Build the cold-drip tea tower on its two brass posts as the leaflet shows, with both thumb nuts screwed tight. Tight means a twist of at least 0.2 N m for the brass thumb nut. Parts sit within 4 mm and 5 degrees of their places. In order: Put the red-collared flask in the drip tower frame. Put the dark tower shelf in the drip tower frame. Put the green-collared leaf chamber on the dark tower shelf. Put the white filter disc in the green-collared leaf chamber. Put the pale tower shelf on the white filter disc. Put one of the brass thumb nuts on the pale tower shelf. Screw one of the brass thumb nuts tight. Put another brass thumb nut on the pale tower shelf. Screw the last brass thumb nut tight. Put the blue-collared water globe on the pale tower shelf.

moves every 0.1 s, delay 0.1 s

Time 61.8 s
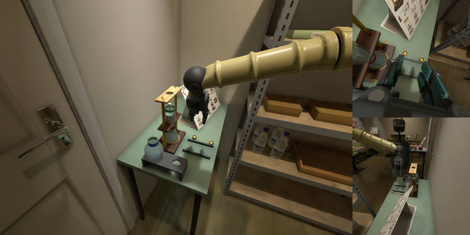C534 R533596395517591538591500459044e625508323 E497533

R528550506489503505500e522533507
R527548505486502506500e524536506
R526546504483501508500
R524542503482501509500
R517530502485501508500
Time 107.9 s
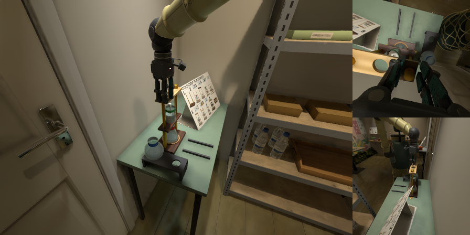C533 R492565393500600500462500408038e561469302 E497533

R496500505499446500500e537525535
R494500503500447500500e540530537
R495500502500449500500e533528531
R496500500500448500500
R495499497500447500500
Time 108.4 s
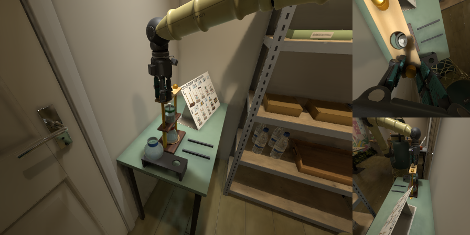C534 R490565395500600500557500418038e579482319 E497533

R497500498500447500500
R499500500500447500500
R499500500499447500500
R499500499499446500500
R500500500500446500500
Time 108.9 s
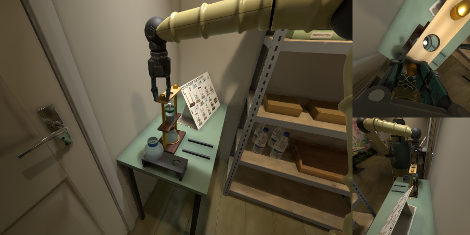C534 R489565394500600500599500516038e591497332 E497533

R500500500500447500500
R500500500500450500500e508518512
R500501500500453500500e505512508
R499500499499453500500
R499500499500450499500
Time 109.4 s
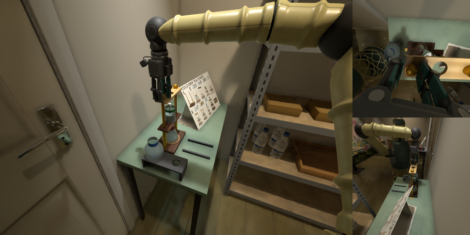C534 R489565394500600500545500589038e595506339 E497533

R500501500500448499500
R500500500500447500500
R499499500500446500500
R500500500500446499500
R500500500500447499500
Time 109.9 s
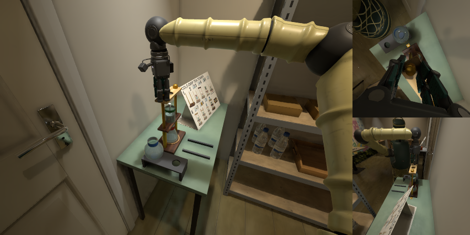C534 R489565394500600501457499590038e597515344 E497533

R500500500499447500500
R500500500499446500500
R499500500500446500500
R499500499500447499500
R500501500500448499500
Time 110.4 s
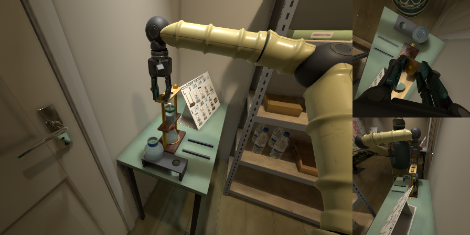C534 R489565394500600500401500511038e599526350 E497533

R500500500500449500500
R500500500500449500500e500519509
R499500500500455500500
R499501500500475500500
hold
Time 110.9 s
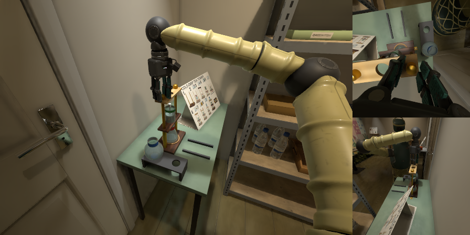C534 R489565395500600500429499430038e598535354 E497533

hold
hold
R499500500500500500462
hold
hold
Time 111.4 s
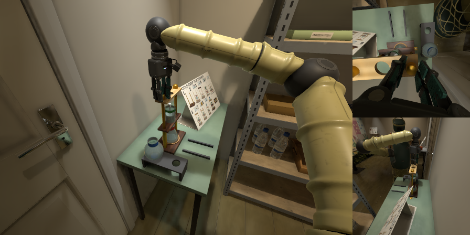C534 R489565395500600500430500428023e598535355 E497533

hold
R500499500500506500500
R500499500500526500500
R499499500500543500500
R499499500500550500500
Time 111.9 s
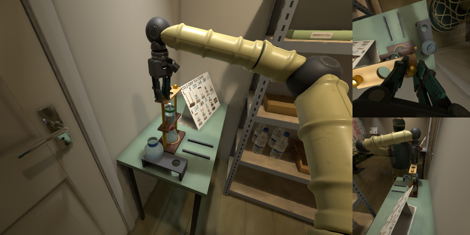C534 R489565395500600500414500449023e599534354 E497533

R499499500500552500500
R499499500500553500500
R499499500500553500500
R498499500500553500500
R498499500500554500500e498484491
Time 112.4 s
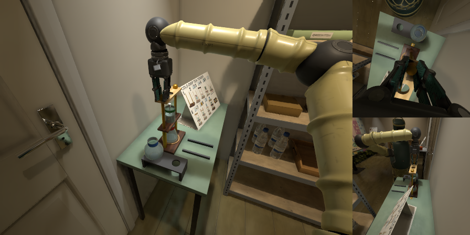C534 R490565395500600500410500543023e598524349 E497533

R498499500501554500500
R498499500501554501500
R498500500501554501500
R498500500500553501500
R498500500500553500500
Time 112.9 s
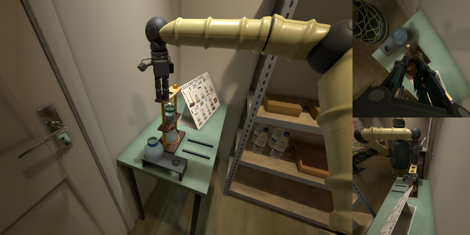C534 R490565394500600500500500600023e597512342 E497533

R498500501500554500500
R498500501501554500500
R498500501501554500500
R498500501501554500500
R498500501501554500500
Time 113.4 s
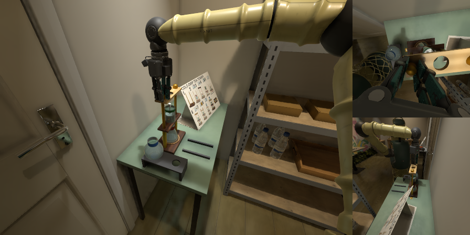C534 R489565394500600499580500560022e593502336 E497533

R498500501501554500500
R498500501501553500500
R498500501501553500500
R498500501501554500500
R499500501501554499500
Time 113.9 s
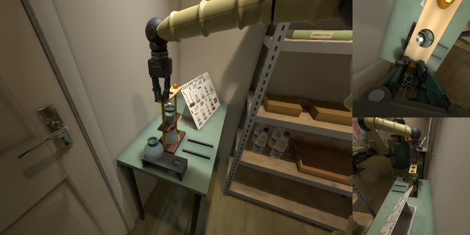C534 R489565394500600499593500464022e586490327 E497533

R499500501500554499500
R499500501500554500500
R499500501501554500500
R499500501501554499500
R499501500501553499500
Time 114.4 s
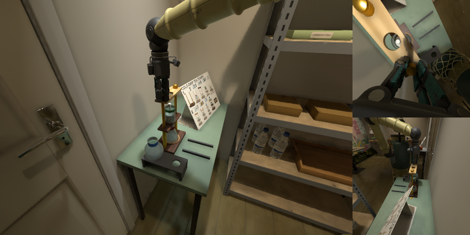C534 R489565394499600499517500402022e574478316 E497533

R499501500501553499500
R499501500500550499500
R499501501500532499500
hold
hold
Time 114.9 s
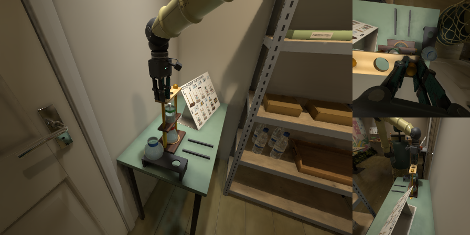C534 R489565395500600499442499418022e559470305 E497533

hold
R499500500501499500515
hold
hold
R500500500
R500500500500488500500
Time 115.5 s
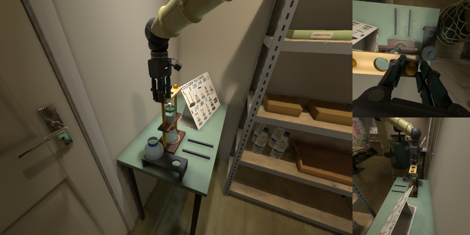C534 R489565394500600500442500418038e559470304 E497533

R500500500500466500500e520508514
R501500500499451500500
R500500500499447500500
R500500500500447500500
R499500500500446500500
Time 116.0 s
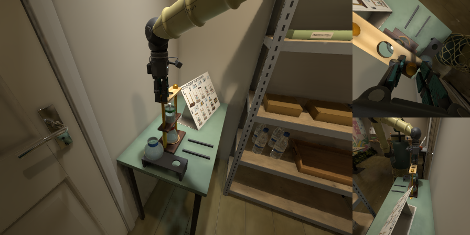C534 R489565394500600500503500400038e570475312 E497533

R500500500500446500500
R500500500500447500500
R500500500499447500500
R499500500499446500500
R499500500500446500500
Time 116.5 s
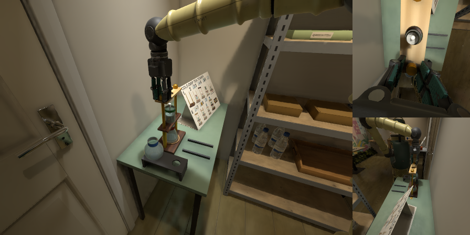C534 R489565394500600500587500450038e584487325 E497533

R500500500500447500500
R500500499500447500500
R500500500499447500500
R499500500499447500500
R499500500500446500500
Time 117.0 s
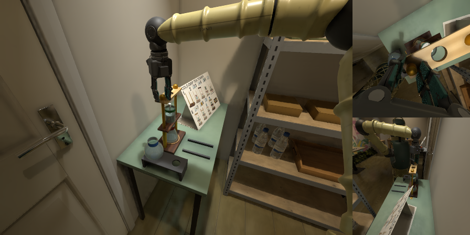C534 R489565394500600500588500548038e592500335 E497533

R499500500500446500500
R500500500500447500500
R500500500500447500500
R500500499500446499500
R500500499500446499500
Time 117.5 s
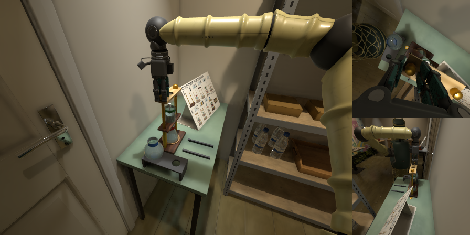C534 R489565395500600500505500600038e597512342 E497533

R499501500500447500500
R500501500500447500500
R500500500500446499500
R499499500500446499500
R499500500500446500500
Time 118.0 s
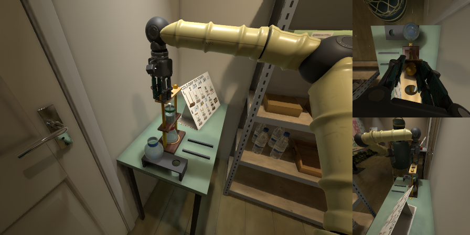C534 R489565394500600500417500556038e599523348 E497533

R500500500500447500500
R500500500500448499500
R499500499500449499500
R499500499500449499500e499518508
R500500500500457500500
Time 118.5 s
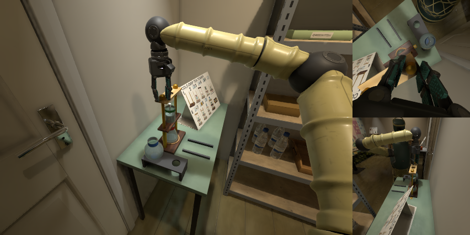C534 R489565394500600500408500461038e599531353 E497533

R500500501500477500500
hold
hold
hold
R500500500500500500462
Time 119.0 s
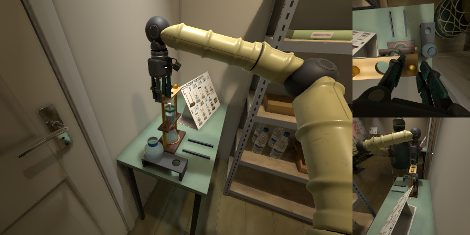C534 R489565395500600500431500428038e598535355 E497533

hold
hold
hold
R499500500500508500500
R499500500500528500500
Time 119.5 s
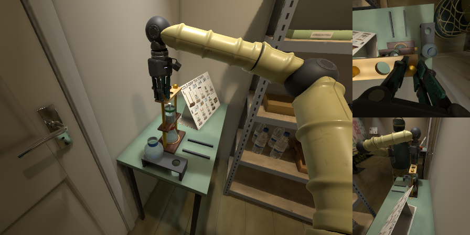C534 R489565395500600500430500429023e598535354 E497533

R499500500500545500500
R499500500500551500500
R499500500500551500500
R499500500500552500500
R498500500500553500500
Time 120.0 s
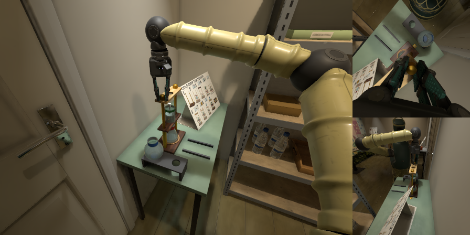C534 R489565395500600500400500506023e599526350 E497533

R498500500500554500500e499485492
R498500500500554500500
R498500500500553500500
R498500500501553500500
R498500500501554500500
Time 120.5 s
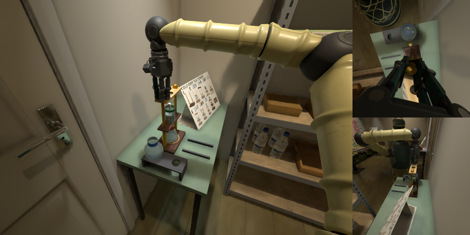C534 R490565395500600499444501583023e598519346 E497533

R498500500501554501500
R498500500501554501500
R498500501501554500500
R498500501500553500500
R498500501501553500500
